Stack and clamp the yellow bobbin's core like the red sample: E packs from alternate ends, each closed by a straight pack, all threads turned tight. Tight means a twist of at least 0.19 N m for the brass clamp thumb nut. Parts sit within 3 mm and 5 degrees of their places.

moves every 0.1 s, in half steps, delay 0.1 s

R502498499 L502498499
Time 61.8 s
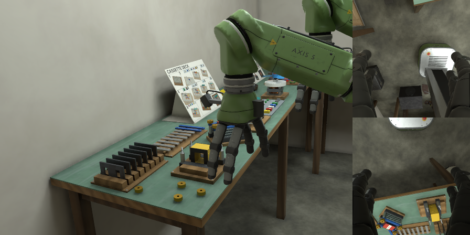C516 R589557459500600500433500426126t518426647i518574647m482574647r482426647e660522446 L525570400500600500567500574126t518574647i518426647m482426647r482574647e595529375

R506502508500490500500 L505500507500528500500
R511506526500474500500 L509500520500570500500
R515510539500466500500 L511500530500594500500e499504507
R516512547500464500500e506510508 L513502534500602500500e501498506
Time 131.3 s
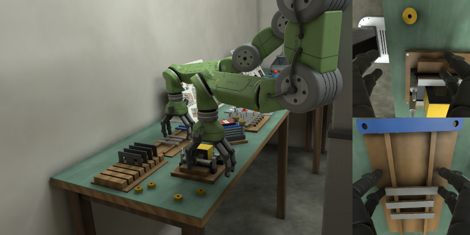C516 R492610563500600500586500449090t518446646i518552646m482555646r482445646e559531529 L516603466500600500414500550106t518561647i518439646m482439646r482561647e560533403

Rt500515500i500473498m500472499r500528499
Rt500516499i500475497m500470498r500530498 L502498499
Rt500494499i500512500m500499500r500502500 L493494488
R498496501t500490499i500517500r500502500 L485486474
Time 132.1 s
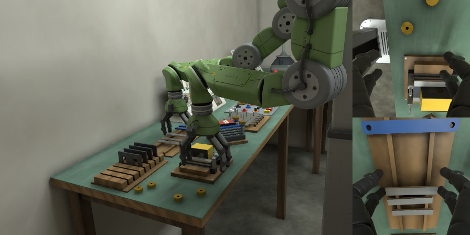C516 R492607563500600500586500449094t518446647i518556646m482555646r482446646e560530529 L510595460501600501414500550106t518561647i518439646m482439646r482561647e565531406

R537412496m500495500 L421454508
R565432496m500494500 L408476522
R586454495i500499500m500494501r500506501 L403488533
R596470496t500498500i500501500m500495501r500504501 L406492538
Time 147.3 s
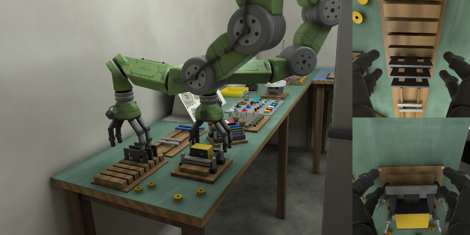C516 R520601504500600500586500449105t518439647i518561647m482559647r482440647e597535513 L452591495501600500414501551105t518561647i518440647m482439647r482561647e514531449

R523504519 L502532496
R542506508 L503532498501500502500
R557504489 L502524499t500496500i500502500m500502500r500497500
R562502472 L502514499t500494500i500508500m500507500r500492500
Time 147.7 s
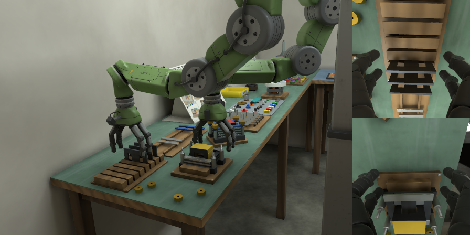C516 R525602506500600500586500449105t518439647i518561647m482561647r482439647e602535514 L452597495501600500414501550105t518561647i518440647m482439647r482561647e514532449

R553500461 L502508499i500510500m500510500r500495500
R528500465 Li500504500m500504500r500495500
R502500473 Li500504500m500499500r500495500
R489500478500500500500 Lt500499500r500499500
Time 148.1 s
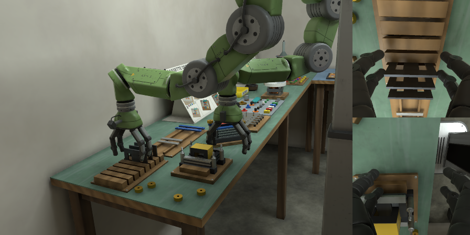C516 R535602500500600500586500450105t518439647i518561647m482561647r482439647e610534517 L453599495500600500414500551092t518555647i518448647m482445647r482556647e514533449

R489500481 Lt500497500
R491500485 Lt500496500r500501500
R496498489 Li500505500m500506500r500493500
Lt500488500i500520499m500521500r500478500
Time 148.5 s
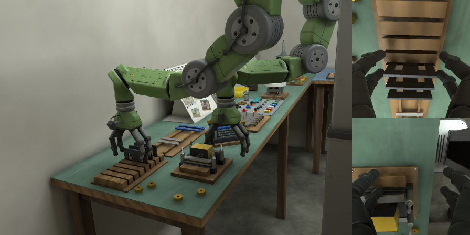C516 R533602496500600501586500449105t518439647i518561647m482561647r482439647e607534517 L452600495500600500414500551087t518553647i518449647m482443647r482555646e514533449

R503498501r500499499 Lt500477499i500535495m500537497r500462496
R509496511 Lt500474497i500537492m500543494r500456493
R514488524 Lt500510500i500483501m500505500r500498500
R519464540
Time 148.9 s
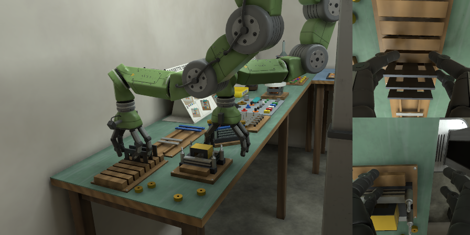C516 R533602496500600500586500450105t518439647i518561647m482561647r482439646e607534517 L452599495500600500414500551036t518531646i518480643m482446647r482551647e514533449

R519440554r500500501 Lt500520501m500506500
R507434566 Lm500508500r500496500
R493440574 L502496499m500508500
R480462584r500501500 L502484499m500508500r500494500
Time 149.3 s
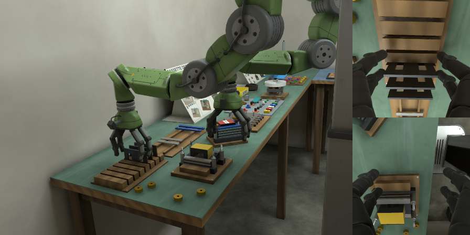C516 R536591508499600500586500450105t518439647i518561647m482561647r482438647e613530515 L452599495500600500414500551083t518550647i518451647m482446646r482554646e514533449

R474484593 L500466500m500509500r500493501
R471492595 L499438498r500492501
R470494597 L505418497m500509501r500491501
R470494597 L527420491m500509501r500490501
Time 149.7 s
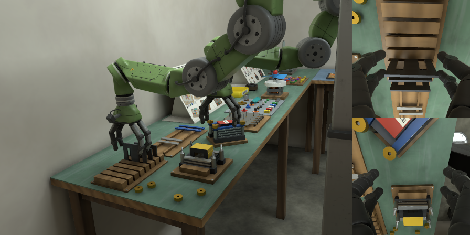C516 R531586527500600499586500450105t518439647i518561647m482561647r482439647e606529510 L452592495500600500414500550085t518551647i518450647m482447646r482555646e515531449

R472494596 L554434484m500510501r500489501
R472494596 L574460476r500488500
R472494594e464498517 L588484473t500503500i500497500m500508501r500490501e561512461
R476494580e446490535 L594496469e565512456
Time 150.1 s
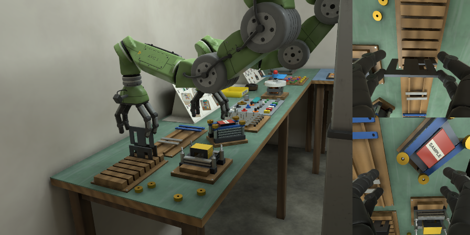C516 R524585548500600499586500450105t518439647i518561647m482561647r482439647e592529513 L462579492499600501414499550085t518551647i518450647m482447646r482555646e522529444

R479494562 L594498469t500502500e564508452
R488496535 L595500471m500509500
R497500511 L595502468
L595500468
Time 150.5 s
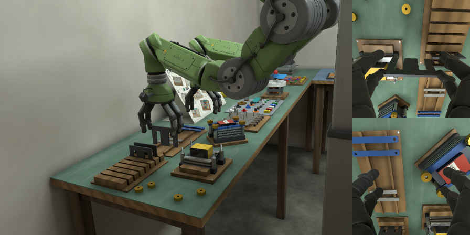C516 R519584562500600500586500450105t518439647i518561647m482561647r482439647e583527519 L482578486499600500414499550090t518553647i518447647m482446647r482554647e537532433

L594500469m500510500r500490500
L578500474
L560500480
L533500489
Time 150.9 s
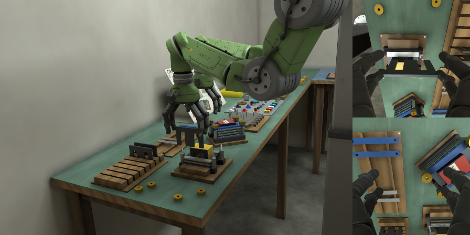C516 R520584562500600500586500450105t518439647i518561647m482561647r482439647e583527519 L501578480499600500414499551090t518553647i518447647m482446646r482554647e548531420

L511500496
hold
hold
hold
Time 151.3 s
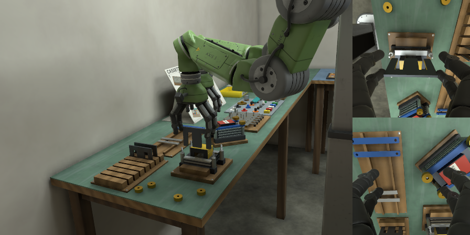C516 R519584562500600500586500450105t518439647i518561647m482561647r482439647e583527519 L505578479500600500414500551090t518553647i518447647m482446646r482554647e550530417

Lm500511501r500490500
hold
hold
hold
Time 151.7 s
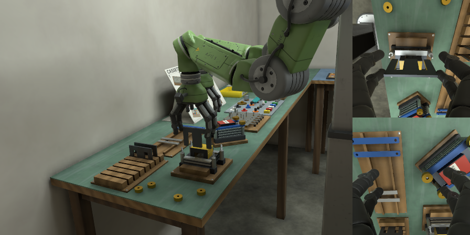C516 R519584562500600500586500450105t518439647i518561647m482561647r482439647e583527519 L505578478500600500414500551090t518553647i518447647m482446647r482554646e550530417

hold
L502516499r500489500
L503532498m500511500
L502536496
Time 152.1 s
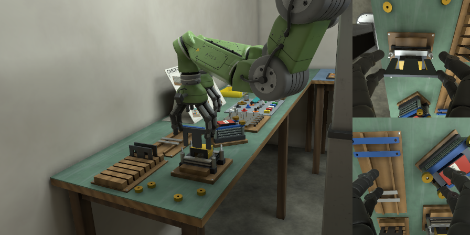C516 R519584562500600500586500450105t518439647i518561647m482561647r482439647e583527519 L505580479500600500414500550090t518553647i518447647m482446647r482554646e550530417

L502534499500500500500r500489501
L503526501
L503516501
hold
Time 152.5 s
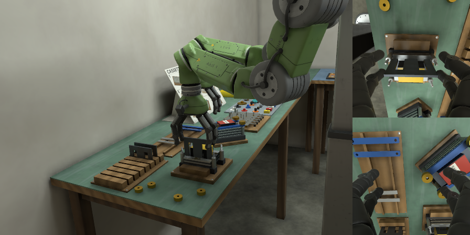C516 R519584562500600500586500450105t518439647i518561647m482561647r482439647e583527519 L505587478500600500414501551090t518553647i518447647m482446647r482554646e551533417

L501502497
L497502490m500512501
L492502484
L489504478
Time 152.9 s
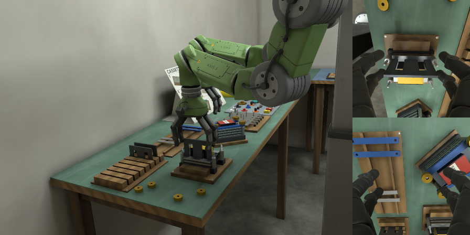C516 R519584562500600500586500450105t518439647i518561647m482561647r482439647e583527519 L505588478500600500414500551090t518553647i518447647m482446646r482554647e551533417

L487508475r500488501
L485514472
L485518472
L486524473
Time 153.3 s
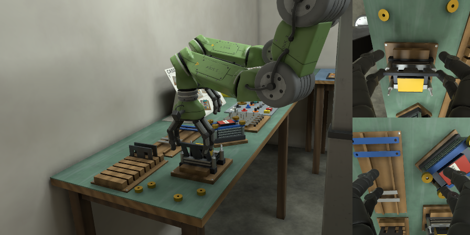C516 R519584562500600500586500450105t518439647i518561647m482561647r482439647e583527519 L502590473500600500414500551090t518553647i518447647m482446647r482554647e553533416

R502498499 L487526475m500512500
L489530478r500488500
L492532484
L496530489
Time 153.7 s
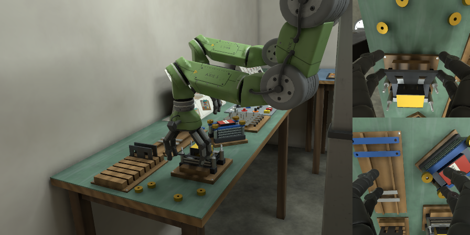C516 R519584562500600500586500450105t518439647i518561647m482561647r482439647e583527519 L499596468501600500414500551090t518553647i518447647m482446647r482554647e556535416

L500524496r500487500
L509514511
L517504525
L520498530m500513500
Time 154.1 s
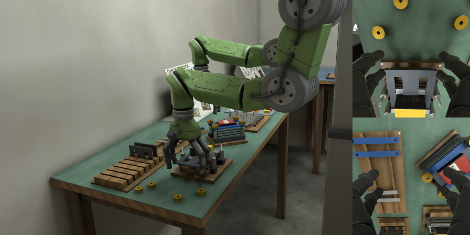C516 R519584562500600500586500450105t518439647i518561647m482561647r482439647e583527519 L499602467500600500414500551090t518553647i518447647m482446646r482554646e556536416

L519496528
L514496520
L506498510t500503500i500497500m500510501r500490501
L503500505t500508500i500492500m500504502r500496502
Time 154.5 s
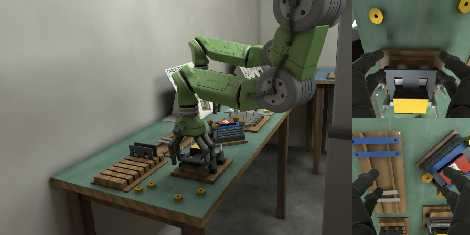C516 R519584562500600500586500450105t518439647i518561647m482561647r482439647e583527519 L502601473500600500414500551090t518553647i518447647m482446646r482554646e553536416

L504500502m500503502r500497502
Lm500502502r500498502
Lm500501501r500499501
L501500497m500499501r500500501
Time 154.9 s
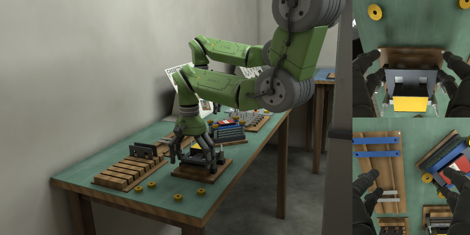C516 R519584562500600500586500450105t518439647i518561647m482561647r482439647e583527519 L503601474500600500414500550105t518561647i518440647m482445648r482555648e553536416

Lm500498500r500501500
Lm500497500r500502500
Lm500496499r500504499
Lm500496499r500504499
Lm500497499r500504499
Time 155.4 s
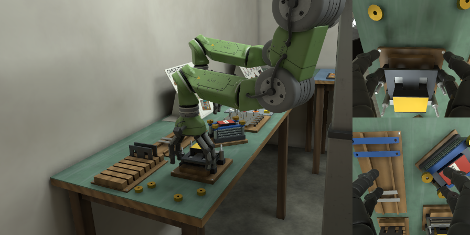C516 R519584562500600500586500450105t518439647i518561647m482561647r482439647e583527519 L503601474500600500414500551105t518561647i518440647m482443648r482557648e553536416

Lm500498499
hold
hold
L500482496
L496462493
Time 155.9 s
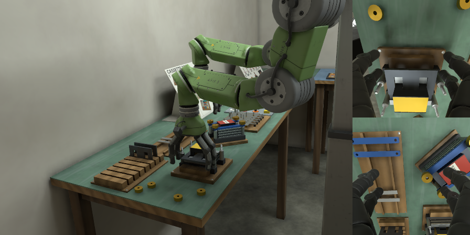C516 R519584562500600500586500450105t518439647i518561647m482561647r482439647e583527519 L503601474500600500414500551105t518561647i518440647m482439647r482561647e553536416

L485442507
L475434524
L462456553
L456486578
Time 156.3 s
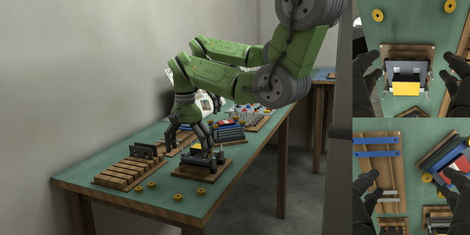C516 R519584562500600500586500450105t518439647i518561647m482561647r482439647e583527519 L499590476500600500414500550105t518561647i518440647m482439647r482561647e551534419

L451498590
L452498592
L462500593
L473502595
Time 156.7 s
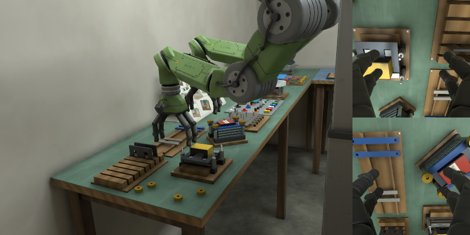C516 R519584562500600500586500450105t518439647i518561647m482561647r482439647e583527519 L489588494501600499414501551105t518561647i518440647m482439647r482561647e537534435

L489504598
L500506598
L506508599
L504512600
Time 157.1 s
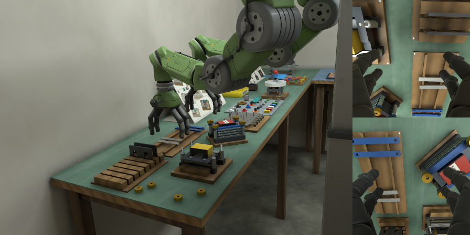C516 R519584562500600501586500450105t518439647i518561647m482561647r482439647e584527519 L485590516501600499414501551105t518561647i518440647m482439647r482561647e527531452

L496522594
L486534581
L476542554
L472542526
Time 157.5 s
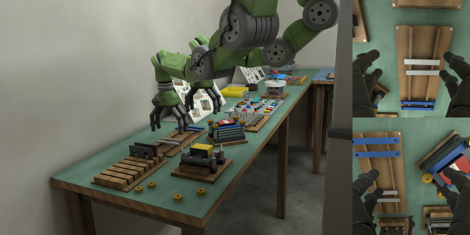C516 R519584562500600500586500450105t518439647i518561647m482561647r482439647e584527519 L484594537501600499414501550105t518561647i518440647m482439647r482561647e520525470

L481528507
hold
L500500496
hold
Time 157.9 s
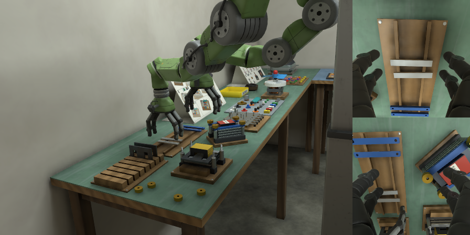C516 R519584562500600500586500450105t518439647i518561647m482561647r482439647e584527519 L479600541501600499414501550105t518561647i518440647m482439647r482561647e516523475

L501502497
L502522499
L499540498
L501542497
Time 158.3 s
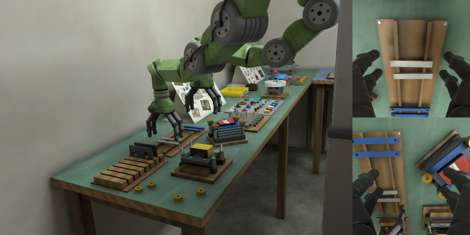C516 R519584562500600500586500450105t518439647i518561647m482561647r482439647e584527519 L479602541500600500414500550105t518561647i518440647m482439647r482561647e516523475

L501532497t500496500i500501500m500502500r500499500
L501520497t500494500i500504500m500504500r500493500
L501508497m500504500r500491500
Li500504500m500505500r500497500
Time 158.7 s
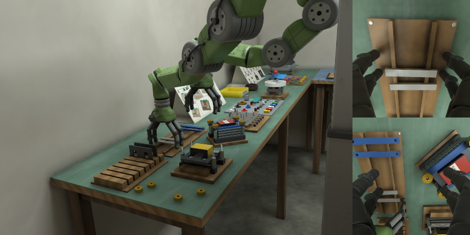C516 R519584562500600500586500450105t518439647i518561647m482561647r482439647e584527519 L479610541500600500414500551101t518558647i518441647m482441647r482559647e515523477

Li500504500m500505500r500496500
Lt500499500i500504500m500505500
Lt500498500i500504500m500499500r500501500
Lt500501500i500500499m500501500r500500499
Lt500494501i500510501m500513501r500488501
Lt500483500i500526499m500529499r500472499
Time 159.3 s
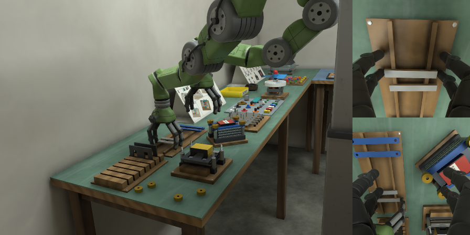C516 R519584562500600500586500450105t518439647i518561647m482561647r482439647e584527519 L479611540500600500414500550091t518554647i518447647m482444647r482555647e515523477

Lt500472498i500540494m500544494r500457494
Lt500481498i500528495m500538495r500462495
L499496498t500511499i500486499m500501500r500499500
L499484498t500513499i500483499
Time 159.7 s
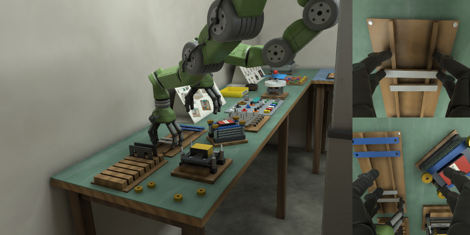C516 R520584562500600500586500450105t518439647i518561647m482561647r482439647e584527519 L479610540500600500414500550066t518542647i518460647m482447647r482553647e515523477

L499466498t500514499i500481499r500498500
L502436496t500504500i500493500m500503500
L505414490t500499500i500501500m500504500r500496500e511506479
L514420466t500497500i500504500r500495500
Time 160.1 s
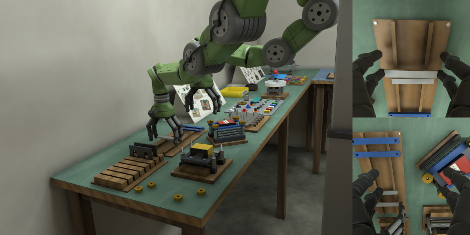C516 R519584562500600500586500450105t518439647i518561647m482561647r482439647e584527519 L479603540500600500414500550096t518555646i518444646m482445647r482555647e516523474

L522442436t500498500m500505500
L528468415r500495500
L529490405t500501500i500499500m500504500r500496500
L532500402
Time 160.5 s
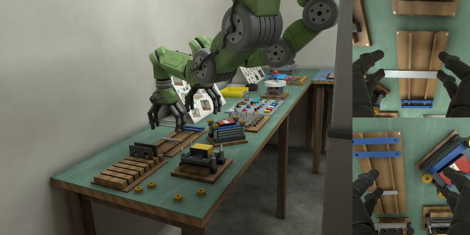C516 R519584562500600500586500450105t518439647i518561647m482561647r482439647e584527519 L483590529500600501414499551089t518552646i518447646m482446646r482554646e523529462

L535502402
L535502402
L534502401
L535502402m500505500
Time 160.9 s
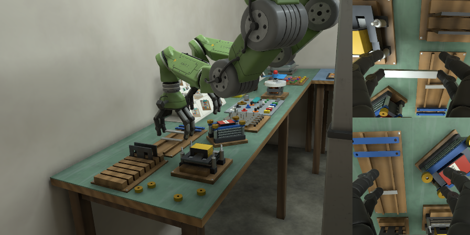C516 R519584562500600500586500450105t518439647i518561647m482561647r482439647e583527519 L490590508500600501414499551091t518553646i518446646m482445646r482554646e533534443

L535502402
L535502402m500505501
L532500406r500495501
L527500421m500505501
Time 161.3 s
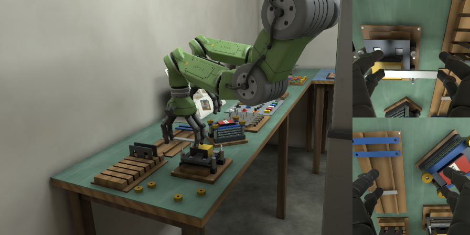C516 R519584562500600500586500450105t518439647i518561647m482561647r482439647e583527519 L498590487500600501414500551091t518553646i518446646m482446646r482555646e545535425

L521502438
L512502465
L504500488
Lm500506501r500494501
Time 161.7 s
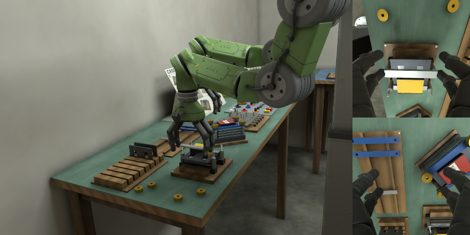C516 R519584562500600500586500450105t518439647i518561647m482561647r482439647e583527519 L502590473500600501414500551091t518553646i518446646m482446646r482554647e553533416

hold
hold
Lr500494500
R495500496 L502502499
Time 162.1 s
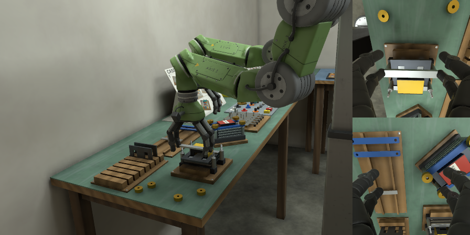C516 R519584562500600500586500450105t518439647i518561647m482561647r482439647e583527519 L502590473500600500414500551091t518553646i518446646m482446647r482554647e553533416

R468506489 L503518501
R438514481 L504536502
R417520475 L501538502
R407522474 L500534500t500503500i500497500m500503500r500497500
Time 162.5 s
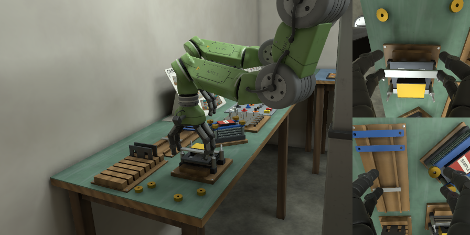C516 R512586560500600500586500450105t518439647i518561647m482561647r482439647e579528521 L503594474500600500414500550091t518553646i518446646m482446647r482554647e553534416

R408530478 L500522500t500508500i500493500m500498501r500502501
R416540485 L502512499m500497501r500504501
R440550497 L503506498m500496500r500504501
R465552507 Lm500496500r500504500
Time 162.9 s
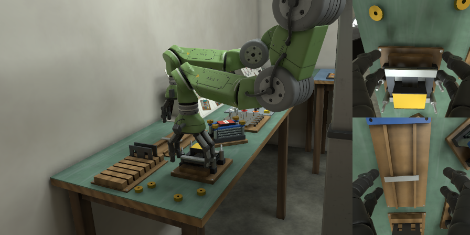C516 R492593555501600500586499450105t518439647i518561647m482561647r482439647e563528525 L502600474500600500414500550103t518560646i518441647m482443647r482556647e553535416

R485534507 Lm500497499r500503499
R498512504
L502498499m500499499
hold
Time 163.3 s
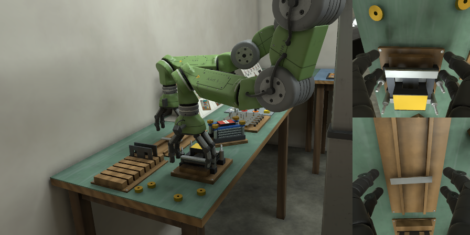C516 R487601556500600500586500450105t518439647i518561647m482561647r482439647e558528527 L502600474500600500414500551105t518561646i518440647m482440647r482560647e553535416

R502502499 L501500497m500499500
R501522502500496500500 L495500484
R501540502500492500500 L494500471
R501540502 L513502460
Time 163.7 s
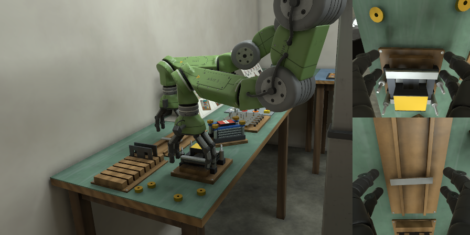C516 R487603556500600500587500451105t518439647i518561647m482561647r482439647e558529527 L502600472500600500414500551106t518561646i518440647m482439647r482561646e554535415

R502532499t500503500i500498500m500497500r500502500 L539502456
R503518498t500505500i500496500m500495500r500505500 L555500460
R503508498i500496500m500495500 L560500471
Rt500503500i500495500m500495500r500505500 L544500492
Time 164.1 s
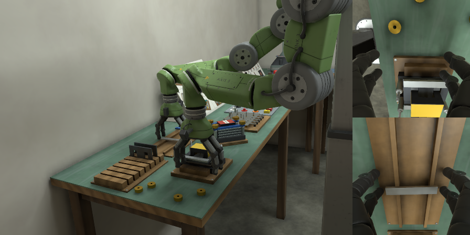C516 R487610557500600500588500453101t518442647i518559647m482559647r482441647e556530528 L508601464500600500414500550106t518561646i518440647m482439647r482561646e561533408

Rt500502500i500495500m500495500r500505500 L526500512
Ri500495500 L515500521
R501500502t500502500i500497500m500499500r500500501 L510500520
Rt500503500r500499500 L508500514
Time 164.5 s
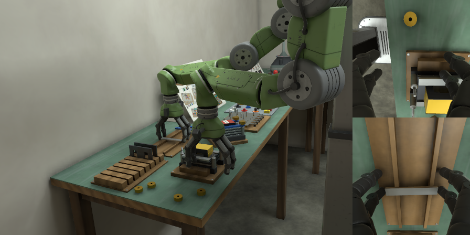C516 R487610556500600500588500453093t518445647i518553647m482555646r482445646e556530528 L515601465500600500414500550106t518561646i518440647m482439647r482561646e561531403

Rt500506501i500490501m500488501r500512501 L508500509
Rt500515500i500475499m500473499r500528499
Rt500523499i500463495m500460495r500541495 L502498499
Rt500516499i500471496m500465497r500536497 L495494487
